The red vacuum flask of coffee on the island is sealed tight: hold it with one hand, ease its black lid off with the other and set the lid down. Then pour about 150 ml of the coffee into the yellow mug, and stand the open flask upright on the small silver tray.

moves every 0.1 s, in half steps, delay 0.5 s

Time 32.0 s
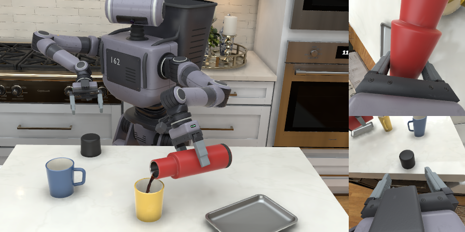C523 R422652614522550416403500475094e356608706 L524652513537583457451556566076e543623596

hold
hold
hold
hold
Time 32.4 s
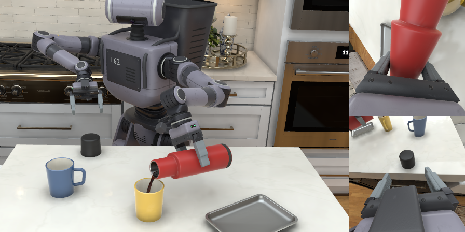C523 R422652614522550416403500475094e356608706 L524652513537583457451556566076e543623596

hold
L500494502500500498500
hold
L498494502502500498500
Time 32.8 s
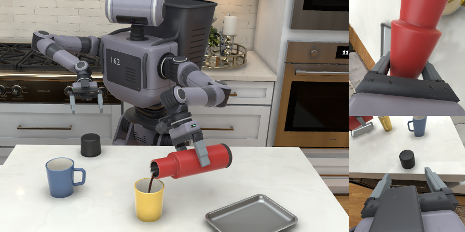C523 R422652614522550416403500475094e356608706 L524652513537583457451556566076e543623596

L498494502502500498500
hold
L500494502500500498500
hold
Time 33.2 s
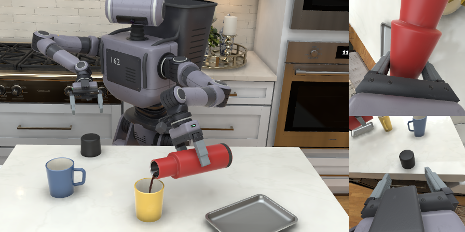C523 R422652614522550416403500475094e356608706 L524652513537582457451557566076e543623596

hold
hold
hold
hold
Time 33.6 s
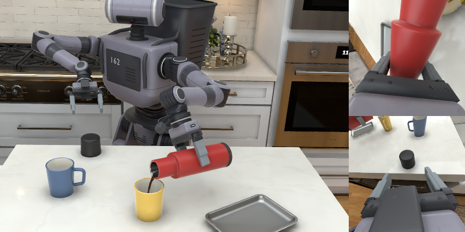C523 R422652614522550416403500475094e356608706 L524652513538582458452556567076e542623595

hold
hold
hold
hold
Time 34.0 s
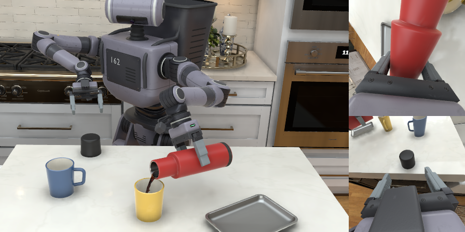C523 R422652614522550416403500475094e356608706 L524652513538582458452557567076e542623595

hold
hold
L500494502500500498500
L500494502502500496500
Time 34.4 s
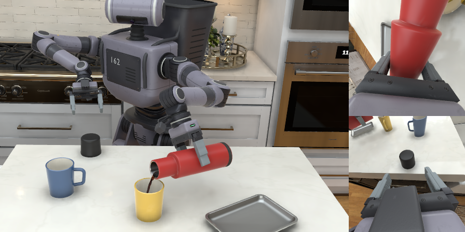C523 R422652614522550416403500475094e356608706 L524652513538582458452557567076e542623595

L498492502502500496500
L498492502502500496500
L500492502502500496500
hold
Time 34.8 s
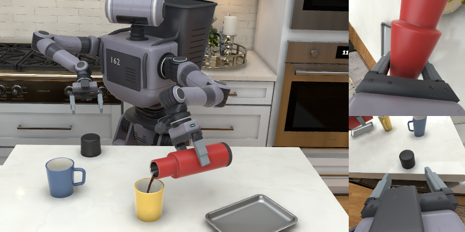C523 R422652614522550416403500475094e356608706 L524652513539582458452557567076e542623595

L498494500502500498500
hold
L498496502500500498500
hold
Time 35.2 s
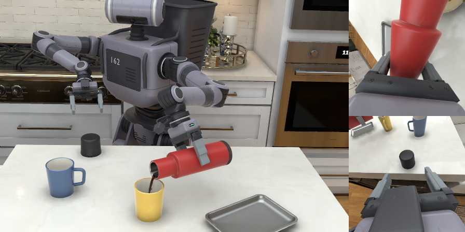C523 R422652614522550416403500475094e356608706 L524651514541582460453557568076e540623594

hold
hold
hold
L500496502498500502500
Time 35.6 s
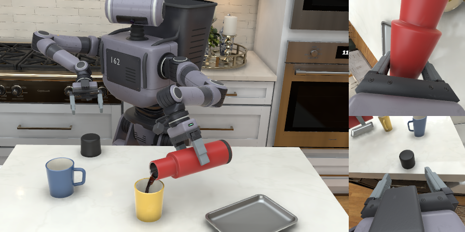C523 R422652614522550416403500475094e356608706 L523651513542582460454557568076e539623594

L500502502494500508500
L498510500488500518500
L496518498484500524500
L494520498482500528500
